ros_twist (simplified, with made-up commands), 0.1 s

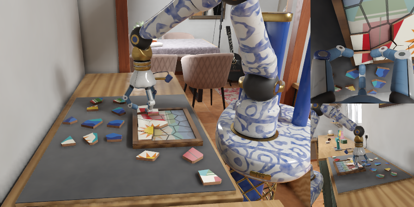R 169 -376 42, 0 2 -100, 99 -17 0, 43, tips 0 -31 132, 25 15 133, -25 14 133. Base. Camera 941 0 407, -85 -37 -37, -39 92 0

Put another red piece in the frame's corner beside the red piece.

twist: {linear: {x: 0.000, y: 0.000, z: 0.000}, angular: {x: 0.00, y: 0.00, z: 0.00}}
gripper: {position: 0.028}
thumb: {thumb_x: 0.000, thumb_y: 0.000, thumb_z: 0.000}
index: {index_x: 0.000, index_y: 0.000, index_z: 0.000}
middle: {middle_x: 0.000, middle_y: 0.000, middle_z: 0.000}
cmd_vel: {linear: {x: 0.000, y: 0.000}, angular: {z: 0.00}}
